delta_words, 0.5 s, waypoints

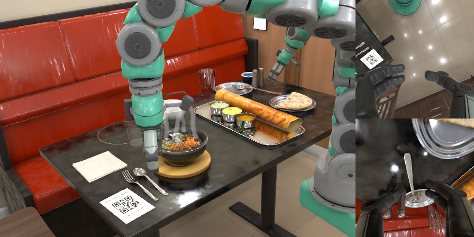R 430 619 1809, -41 90 14, -51 -10 -86, 42, tips 0 -30 145, 12 29 146, -12 29 146. L -72 380 653, 0 100 0, 8 0 -100, 36, tips 0 27 129, 12 -26 131, -12 -26 130. Camera 711, -3 41 91, 100 7 0

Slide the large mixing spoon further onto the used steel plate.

R left 5 down 38 away 4 tipaway 2 ccw 1 tipright 1 close 1t500500500i500500500m500500500 L right 0i500500500m500500500
